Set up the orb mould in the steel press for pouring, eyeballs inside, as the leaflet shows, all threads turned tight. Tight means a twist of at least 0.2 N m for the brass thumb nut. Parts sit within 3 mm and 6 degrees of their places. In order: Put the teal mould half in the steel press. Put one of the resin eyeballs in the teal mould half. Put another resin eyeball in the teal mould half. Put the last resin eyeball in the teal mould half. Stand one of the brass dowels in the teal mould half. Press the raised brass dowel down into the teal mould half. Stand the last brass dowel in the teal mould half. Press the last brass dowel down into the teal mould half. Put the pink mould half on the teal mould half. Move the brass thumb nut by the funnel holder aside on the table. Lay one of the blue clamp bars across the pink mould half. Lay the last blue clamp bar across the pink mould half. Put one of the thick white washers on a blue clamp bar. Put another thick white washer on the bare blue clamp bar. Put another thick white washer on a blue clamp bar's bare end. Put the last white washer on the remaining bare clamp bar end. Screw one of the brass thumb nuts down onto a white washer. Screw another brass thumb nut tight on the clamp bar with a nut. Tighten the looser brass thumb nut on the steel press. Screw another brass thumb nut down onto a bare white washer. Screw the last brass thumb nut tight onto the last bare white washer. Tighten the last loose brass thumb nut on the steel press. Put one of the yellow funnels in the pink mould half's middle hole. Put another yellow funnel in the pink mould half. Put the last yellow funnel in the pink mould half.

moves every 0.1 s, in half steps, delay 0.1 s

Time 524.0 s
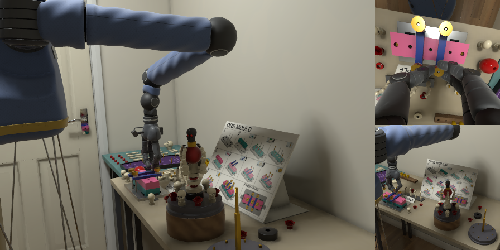C509 R460602651498600503458497591008t500483675i515507675m485520678e523481569

hold
Ri500488493m500468485
hold
Rt500528485i500488494m500470486
Rt500514494i500494497m500485495
Rt500499500i500501500m500500501
Rt500498500i500502500m500501500
Rt500497500i500503500m500502500
Rt500497500i500504500m500503500
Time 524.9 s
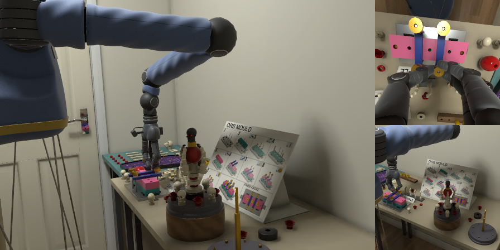C509 R460602651499600503460497592012t500481675i515509675m485522679e523482569

Rt500495500i500512501m500504499
Rt500495501i500516502
Rt500493501i500519503m500501499
Rt500493502i500518503m500499500
Rt500493502i500506502
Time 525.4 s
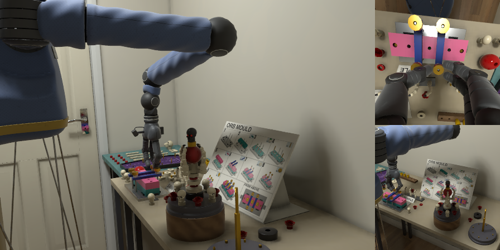C509 R461602652499600503461497592026t500476675i515524677m485525678e523481570

Ri500499500
Rt500493502i500495500
Rt500493502
Rt500493502
Rt500494502m500499500
Rt500502501i500495500m500495500e500494500
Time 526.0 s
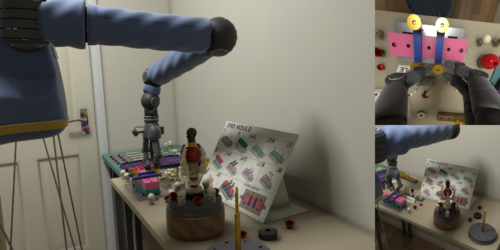C509 R461602652499600503461497592027t500475676i515525678m485524678e523481570

Rt500503501e502480502
R497500495t500504500i500495500m500495500
Rt500505500i500495500m500495500
Rt500505500i500500499m500495500
Ri500501500m500501500
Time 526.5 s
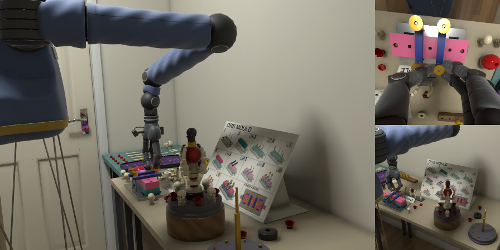C509 R461602651499600503461497592018t500479676i515520678m485519678e523478570

Rt500506498i500493498m500494498
Rt500518491i500482494m500484493
Rt500528485i500474490m500476489
Rt500528485m500477490
Rt500530483i500474488m500476489
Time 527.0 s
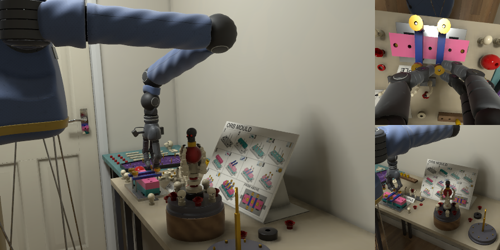C509 R461602651499600503461497592011t500483676i515518678m485516677e523479570

Rt500531483m500476489
hold
Rt500530483
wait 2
R496496501498524500500
R496496501498544500500e501510496
R496496501500536500500
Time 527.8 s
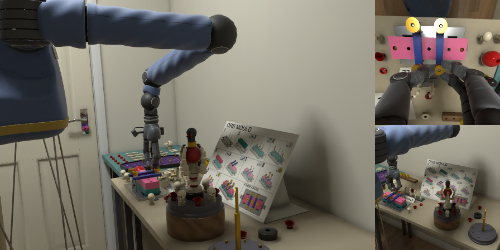C509 R461602651499600502472498596010t500484675i515517677m485516677e523479570

hold
hold
hold
R498496502500540500500
R496496501498580500500e498520498
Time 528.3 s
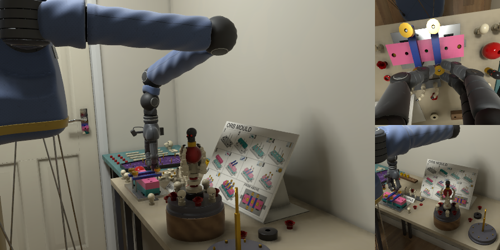C509 R461602651500600503484497599010t500484675i515516677m485516677e523480570

R496496501498576500500i500478490m500474488
R499498504500540500500m500470486
Ri500483491
hold
Ri500485492m500468485
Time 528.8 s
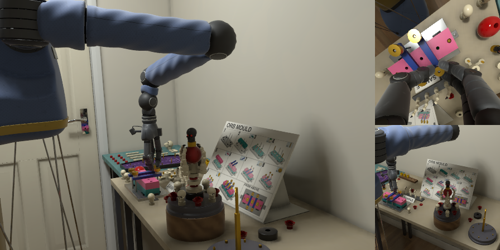C509 R460602651500600503525497597010t500483675i515511676m485520678e523484570

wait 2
Rt500516493i500492497m500483494
Rt500501500i500499500m500499500
Rt500499500i500502500m500501500
Rt500498500i500503500m500503500
R504498499t500497499i500504499m500503499
Rt500495500i500510500m500505500
Rt500493500i500513501m500504500
Rt500496501i500514502m500501500
Ri500510502m500499500
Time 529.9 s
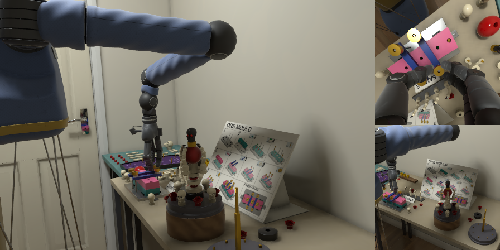C509 R460602651500600503525497597024t500476676i515520677m485526678e523484569

Ri500502501
Ri500498500
hold
Rt500499500
Ri500499500
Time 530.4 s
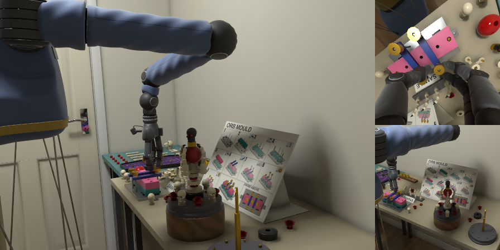C509 R461602651500600503525497597028t500474676i515525678m485525678e523484569

hold
R498492502e502480502
R498480502e502446510
R498466502t500499500i500501500m500501500e500440512
R498458502e502452502
R506462515500502500500
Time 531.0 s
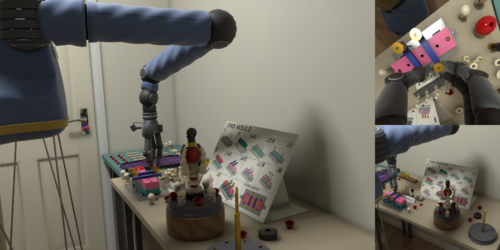C509 R461596651501600503525497597030t500473676i515525678m485525678e523473572

R519476533500506500500m500501500
R534488554500510500500
R547496574500514500500
R557498588500516500500e490502539
R559502590500516498500e485502542
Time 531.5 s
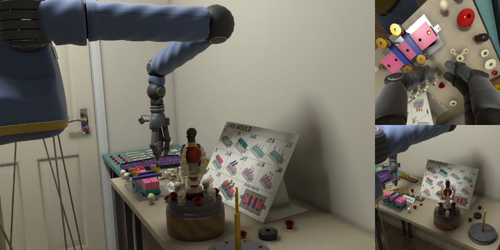C509 R470593664500600503533497594031t500473677i515526678m485526678e522471576

R559506592500516498500e481506548
R557510590500516498500e480514550
R561510590502516498500e478512553
R559518588502516498500e476520553
R561510592502518498500e471516558
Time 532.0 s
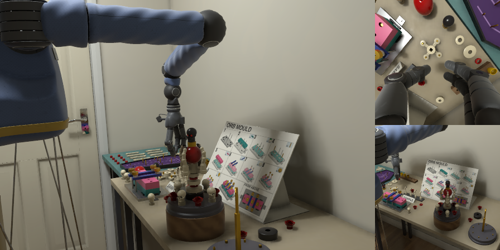C509 R486596688500600502547498588031t500473677i515526678m485526678e517473589

R557518590500518498500e466526564
R557516590503516496500e461522567
R559516590503516496500e457524572
R559512590503516496500e449522579
R554516585502516498500e443524580
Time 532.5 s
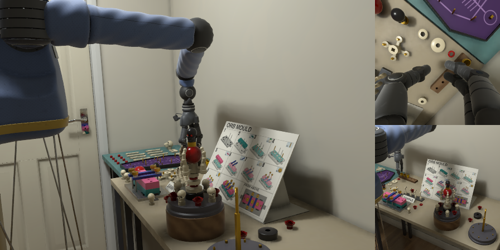C509 R502600712501600502560498580031t500473676i515526678m485526678e507477606

R551508577503514496500e442518574
R541510563503510496500
R528510545501508496500
R518506527
R508504511
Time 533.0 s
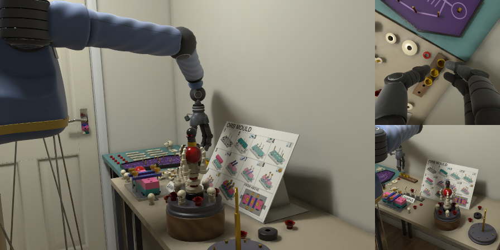C509 R514603729502600502568498573031t500473676i515526678m485526678e493482625

R502502502502500498500
hold
R498498498
hold
hold
hold
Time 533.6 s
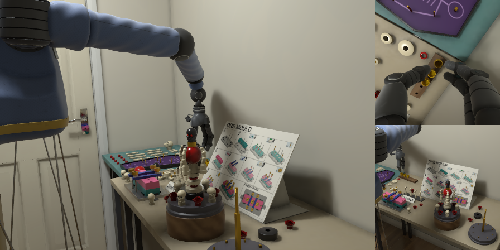C509 R514604730502600502568497573031t500473676i515526678m485526678e491483626

hold
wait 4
R498506498
R498516498
R498530500
R498536500
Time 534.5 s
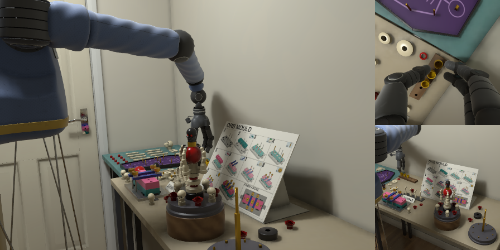C509 R515606730502600502568497573031t500473676i515526678m485526678e491484627

R498536498
R498528498
R496516499
R496508499
hold
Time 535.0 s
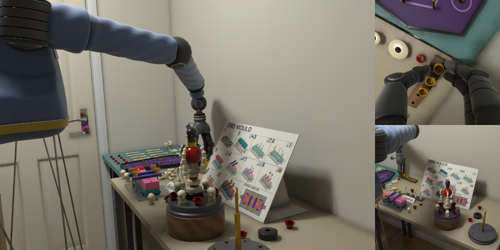C509 R515614730502600502568497573031t500473676i515526678m485526678e488490628

hold
Rt500504500i500496500m500496500
R498498498t500511500i500489500m500488500
Rt500503499i500498499m500497499
Rt500502500i500498500m500497500
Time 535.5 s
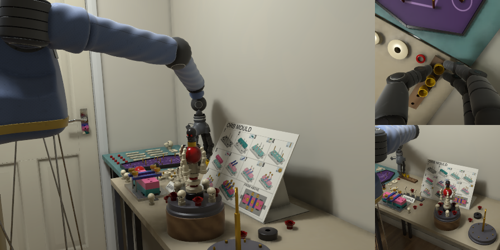C509 R515615730502600502568497573019t500479677i515520678m485520678e488491628

Rt500501500i500499500m500499500
Rt500506499i500495499m500495499
Rt500509497i500493498m500492498
Rt500499500i500499500m500496500
Rt500502500i500498500m500498500
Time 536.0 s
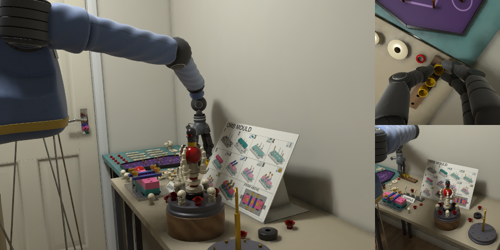C509 R515615730502600502568497573014t500481676i515518677m485517678e488491628

Rt500506499i500496499m500496499
Rt500509497i500495498m500496498
Rt500506497
Rt500507498i500494499m500494498
hold
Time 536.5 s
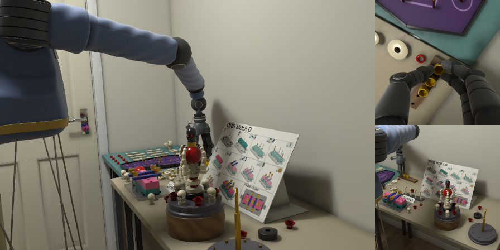C509 R515615730502600502568497573014t500482676i515518677m485517678e488491628

Rt500507498
R498496500i500494498
R498490500
R498482498t500508497
R498474498m500494498
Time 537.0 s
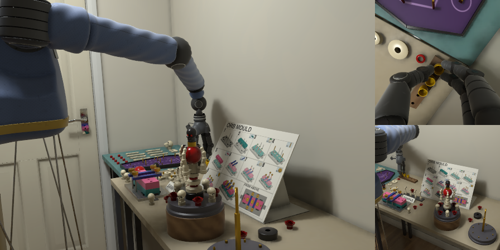C509 R515614730502600502568497573013t500482677i515518678m485517678e488490628

R497466495500498500500
R488456484500492500500i500494498e523466485
R479446468500484500500m500493498
R464450442500476500500t500509496i500493497
R449458421500470502500
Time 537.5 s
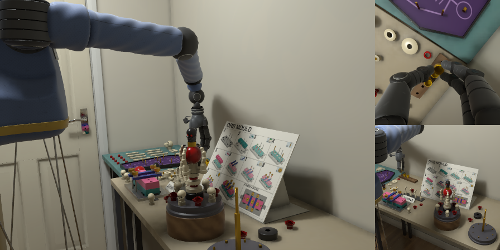C509 R510602724503600503560496580013t500482676i515518678m485517678e499480619

R441468408500468502500
R438472405500466502500m500493497e555470421
R436476405500466502500e547468430
R436478405498466502500e539470433
R435478407498468502500
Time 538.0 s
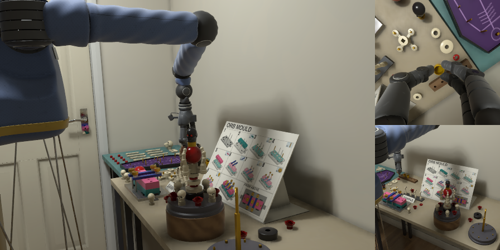C509 R496596702502600504536495593013t500482676i515518678m485517678e511472601

R436480405498466502500
R434482405498466502500e530478440
R436480405500466502500e526474439
R437482407498466502500e523480443
R435484407498466502500e518482450
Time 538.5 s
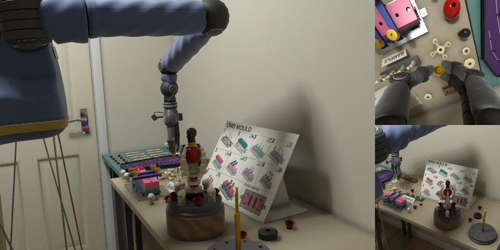C509 R480591677501600505506495600013t500482676i515518678m485517678e519464584

R435486407498466502500
R435486409498468502500
R435494407498468502500
R439498412500468502500e510494461
R448510427498472502500e509504471
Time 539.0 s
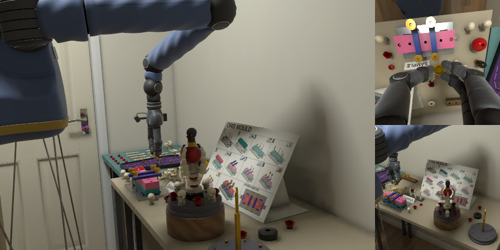C509 R464588652500600505476495597013t500482676i515518678m485517678e523460571

R463518448498480502500e505514483
R478524472498488502500
R489520490500492500500
R494514499
R498502502
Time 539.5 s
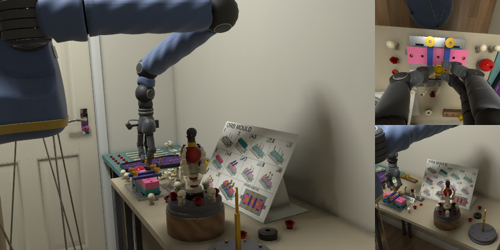C509 R457594642498600504463495593013t500482676i515518678m485517678e525463567

hold
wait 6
R495498503
hold
hold
hold
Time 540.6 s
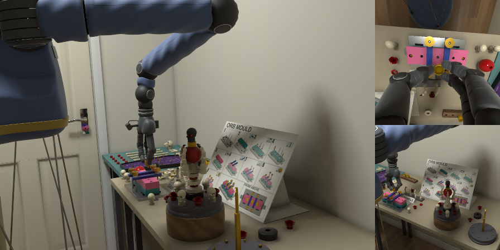C509 R457594643498600504463495593013t500482676i515518678m485517678e525463568

R492500499
R484506496
R479516495
R479524495
R484526498
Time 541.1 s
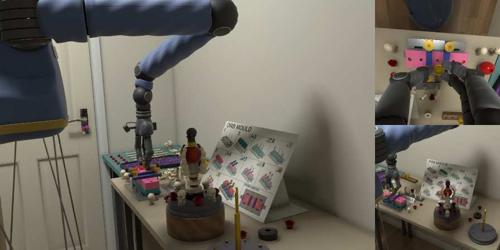C509 R454597642498600504463495593013t500482676i515518678m485517678e524467569

R494522499
R498516500
R498510502
hold
hold
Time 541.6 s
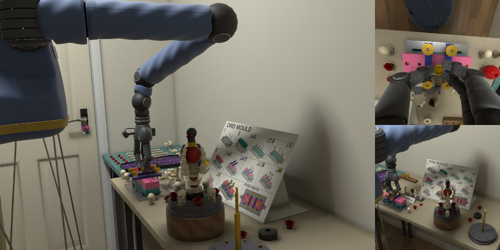C509 R453601641498600504463495593013t500482676i515518678m485517678e524471570

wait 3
R498498500498500500500
hold
R498500500
R498502500
R498504500
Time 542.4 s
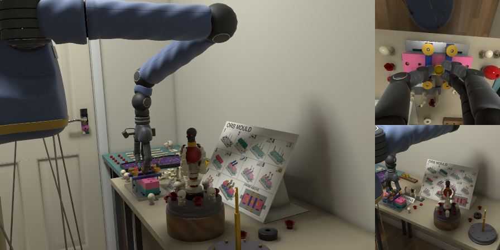C509 R453602641498600504463496593013t500482676i515518678m485517678e524471570

R498504502
R498504502
R498504502
R498504502
hold
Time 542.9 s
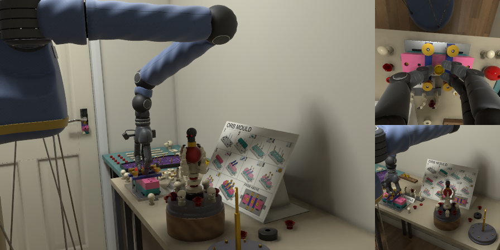C509 R453603641498600504463496593013t500482676i515518678m485517678e524472570

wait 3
Rt500504499i500496499m500497499
Rt500501500i500499500m500499500
Rt500498500i500502500m500501500
Rt500497500i500503500m500503500
Rt500496500i500504500m500504500
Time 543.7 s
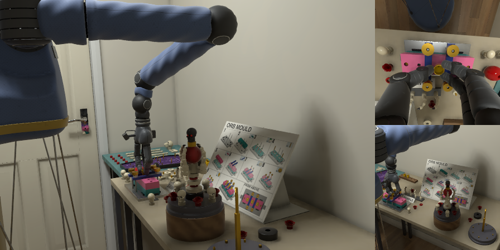C509 R453603641498600504463496593015t500481677i515518678m485518678e524472570

Ri500504500m500504500
hold
Ri500501500
Rt500499500
hold
Rt500499499
hold
Rm500501500
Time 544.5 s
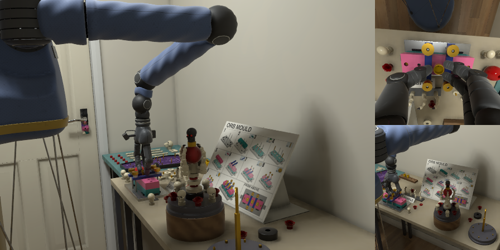C509 R453603641498600504463496593024t500476676i515523678m485522678e524472570

Rt500499501
Rt500499501i500501500
R496492499m500501500
R496480499e503484494
R498466502t500497500i500503500m500503500e503472494
R498456502500498500500e503466492
R504456511500496500500
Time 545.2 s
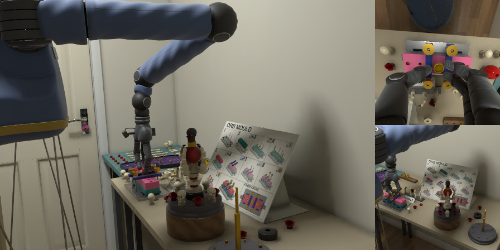C509 R453600641498600504463496593027t500475677i515524678m485524678e524469570

R515472523500492500500
R532484541500486500500
R551492562500478500500e494482515
R561496576500472500500
R562500582500470500500
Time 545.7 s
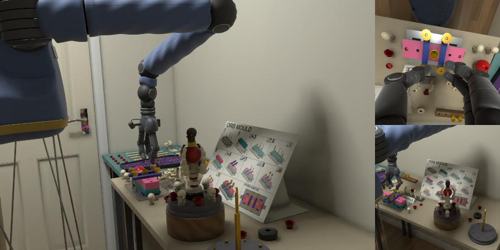C509 R460593649498600504453496588031t500472677i515526678m485526678e523462571

R564502583500468498500
R568506585500468498500e485494542
R566508583500468498500e483492548
R564510583502470498500e480498550
R564512583502470498500e478502553
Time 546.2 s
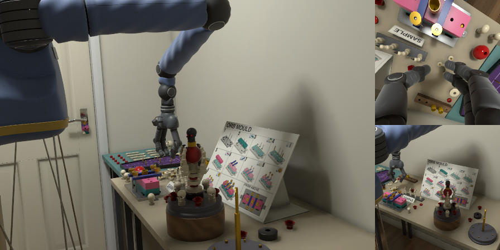C509 R480595673496600502427496569031t500472677i515526678m485526678e519459585

R566514583502468498500e475504557
R566512583502468498500e473504559
R566514583502468498500e468506566
R564514583500470498500
R566510585502470498500
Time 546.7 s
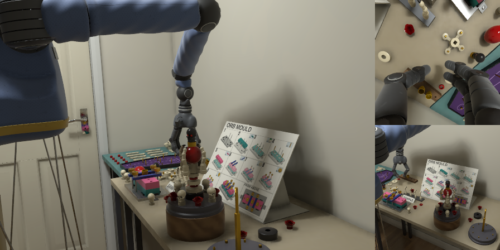C509 R496599693496600501412496548031t500472677i515526678m485526678e513460598

R562512582503470496500
R563510578503470496500e455532572
R556510571503472496500e455548566
R544510555500478498500e459560556
R532506541500486498500e463550545
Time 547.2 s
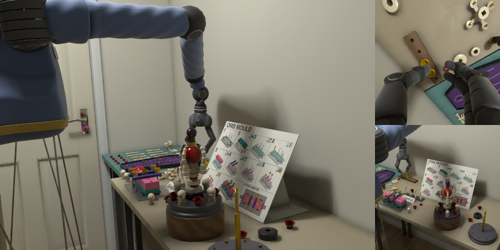C509 R514602714496600500403496522031t500472677i515526678m485526678e501466616

R517512523500492498500e473538532
R508502511
R500502502
hold
R498500498
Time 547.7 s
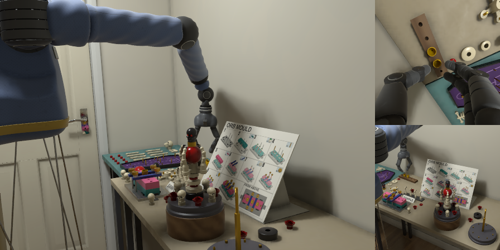C509 R519603721496600500401496515031t500472677i515526678m485526678e495473623

hold
hold
hold
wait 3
R499498496
hold
